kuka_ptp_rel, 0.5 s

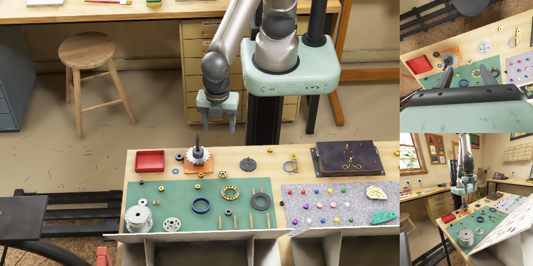R joints 12 20 -20 115 11 48 -27, 426 -210 165, 0 4 -100, 22 98 4, 64. Torso joints 532. Base. Camera 1534 -255 1266, -70 -1 -71, 2 100 -3

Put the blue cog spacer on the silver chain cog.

PTP_REL {A1 -9.90, A2 3.35, A3 1.81, A4 6.24, A5 10.51, A6 -5.45, A7 28.93}
GRIP(54.2)
